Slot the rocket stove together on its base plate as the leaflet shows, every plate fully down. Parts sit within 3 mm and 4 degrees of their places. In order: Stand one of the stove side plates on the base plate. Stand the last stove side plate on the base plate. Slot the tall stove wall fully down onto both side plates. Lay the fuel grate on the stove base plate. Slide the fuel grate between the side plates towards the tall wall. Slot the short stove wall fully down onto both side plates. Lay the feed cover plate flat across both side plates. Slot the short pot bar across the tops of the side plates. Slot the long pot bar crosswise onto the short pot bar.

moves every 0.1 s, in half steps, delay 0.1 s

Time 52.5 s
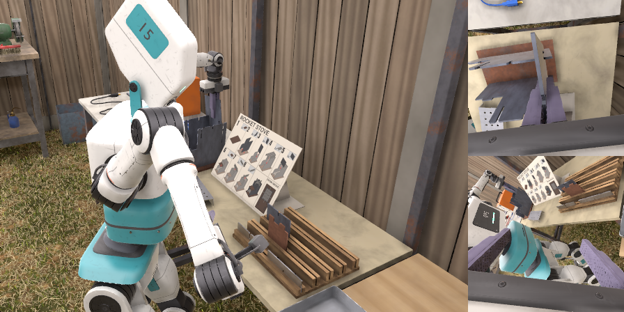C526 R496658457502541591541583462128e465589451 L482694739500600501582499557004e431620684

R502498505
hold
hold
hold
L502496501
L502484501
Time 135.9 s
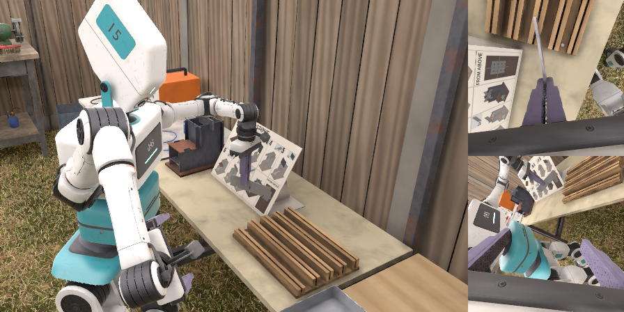C526 R471658452508542591538583459128e440589449 L511704611499600499446499416003e470652676

L462468599500474500500
L461468601502474501500
L462470599502474501500
L462470599502474501500
L462468599502474501500
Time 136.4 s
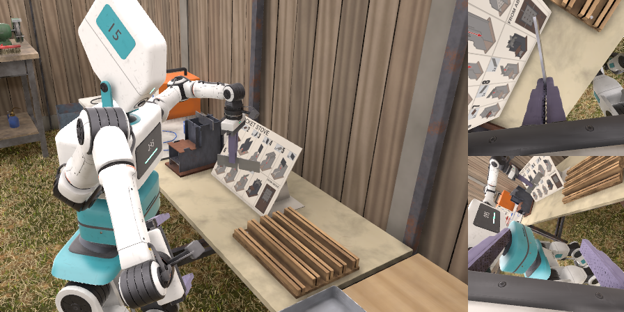C526 R471658452508542591538583459128e440589449 L500696639500600499468499405003e440640687

L462468599500472500500
L462468599500472500500
L462468599502474501500e424482493
L462470599502474501500e434490491
L462470599502472501500
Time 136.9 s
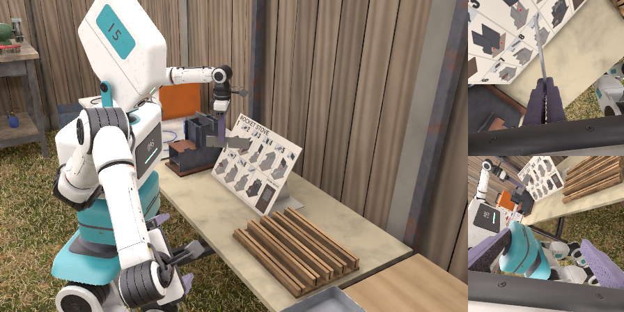C526 R471658452508542591538583459128e440589449 L490687666500600498494498400003e416633685

L461472601502470501500
L462474599502470501500e456464481
L462474599502468501500e461456479
L464472600503466499500e478468485
L463478602503466499500
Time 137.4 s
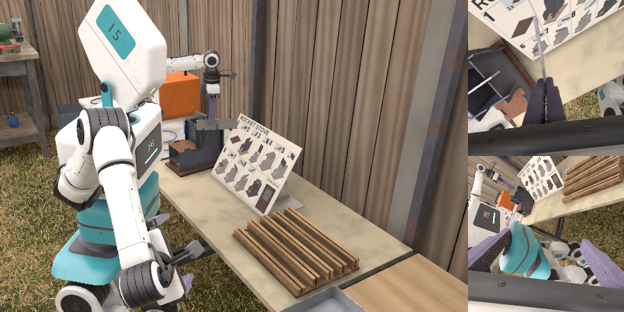C526 R471658452508542591538583459128e440589449 L479680693500600498523498403003e406626681

L462484604502464501500
L463490602502466501500
L464498598502470501500
L470504587503476499500
L478508569503484499500
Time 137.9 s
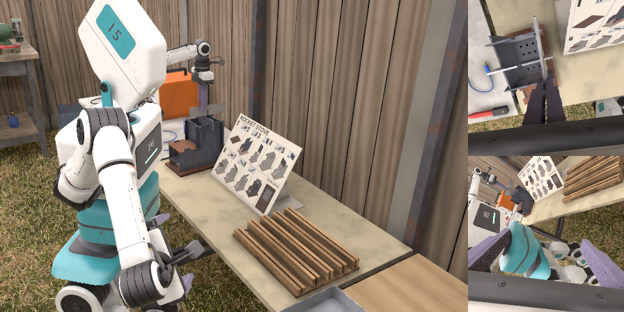C526 R471658452508542591538583459128e440589449 L468677721500600498552498414003e407625681

L488506539502492501500
hold
L501500498502500501500
hold
L501500498
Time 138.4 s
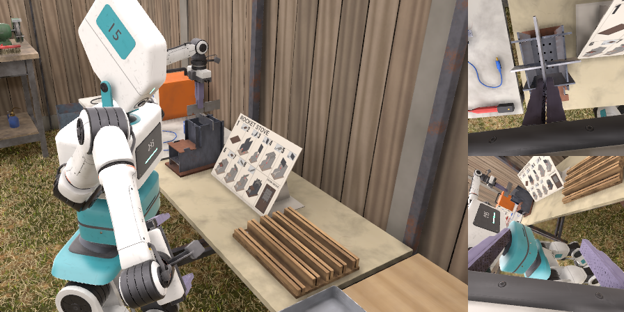C526 R471658452508542591538583459128e440589449 L466678728500600499557499418003e409625682

L504508497
L502516496501500498500
L502518496
L501516498
L500516500
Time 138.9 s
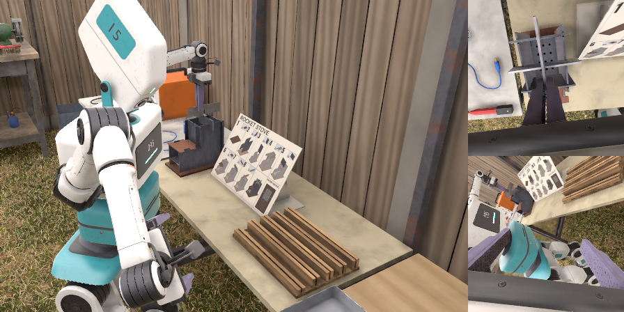C526 R471658452508542591538583459128e440589449 L466682727500600500557499418003e407626682

L500514500
L500516500
L500518500
L500518500
L500518500
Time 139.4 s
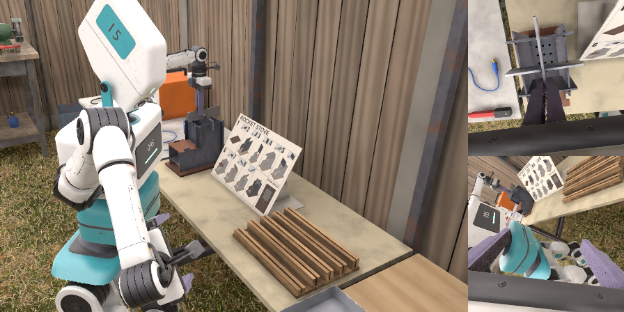C526 R471658452508542591538583459128e440589449 L466687727500600499557499418003e407627682

L500516500
L500516500
L500518500
L500518500
L500516500
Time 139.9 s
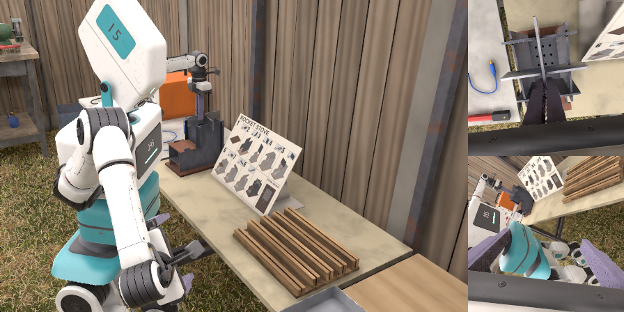C526 R471658452508542591538583459128e440589449 L466692728500600499557499418003e406629682

L501512498
L501506498
hold
hold
L500506500500500500516
L500504500
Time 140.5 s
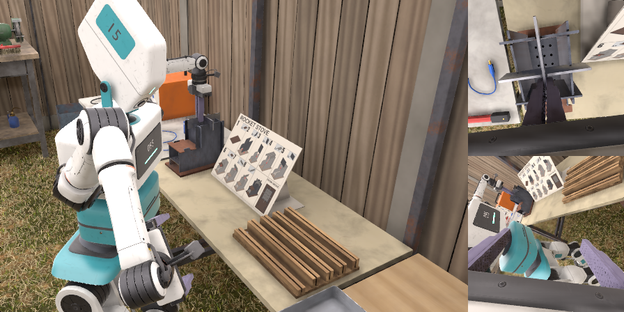C526 R471658452508542591538583459128e440589449 L466694727500600500557500418003e406629682

hold
L500502500
L500500500
L500492500
L500476500
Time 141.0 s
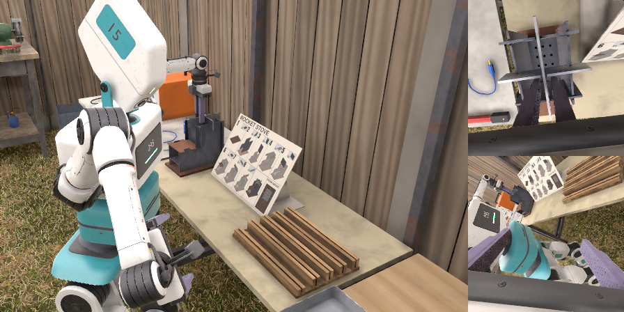C526 R471658452508542591538583459128e440589449 L466694727500600500557500418019e406629682

L500460500500500500540
L498446499500500500540
L493438501500500500539
L476448504
L458466509
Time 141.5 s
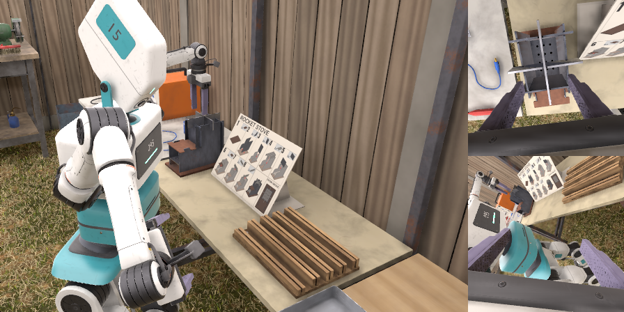C526 R471658452508542591538583459128e440589449 L464680728500600500557500418080e406625681

L440476514
L429482515
L425484513
L428484512
L439486511
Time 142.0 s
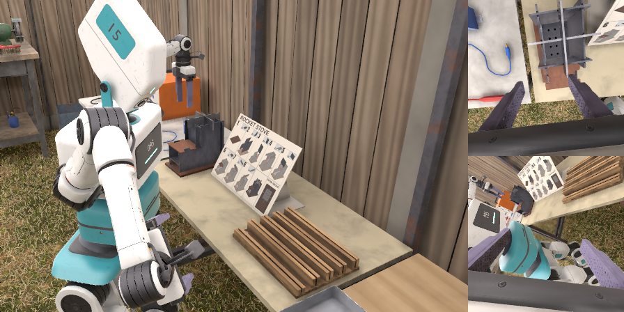C526 R471658452508542591538583459128e440589449 L445675731501600500557499418080e396624676

L454490509
L475494506
L492498503
hold
hold
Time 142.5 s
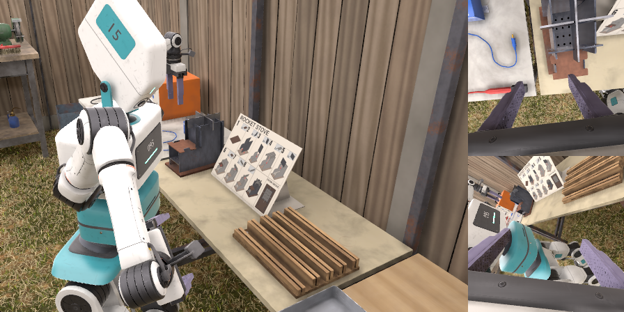C526 R471658452508542591538583459128e440589449 L439673732501600500557500418080e394623675

hold
hold
hold
hold
hold
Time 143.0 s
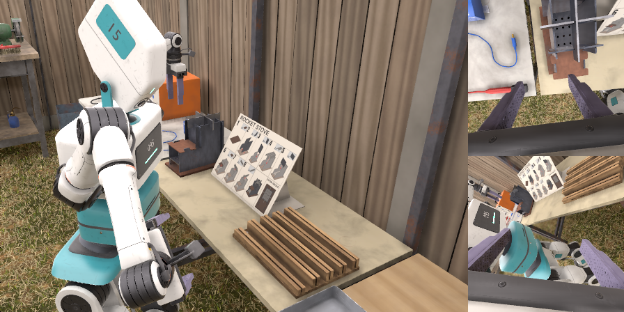C526 R471658452508542591538583459128e440589449 L439673733500600500557500418080e394623675

hold
hold
hold
hold
hold
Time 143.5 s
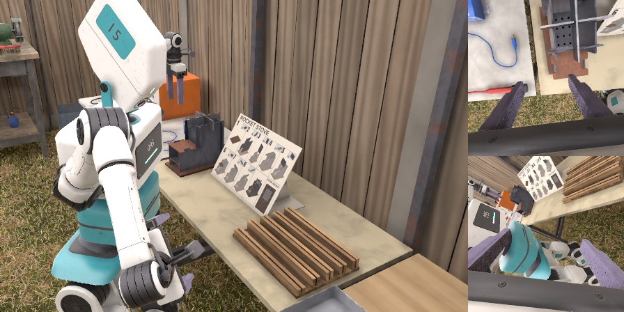C526 R471658452508542591538583459128e440589449 L439673732500600500557500418080e394623675

done
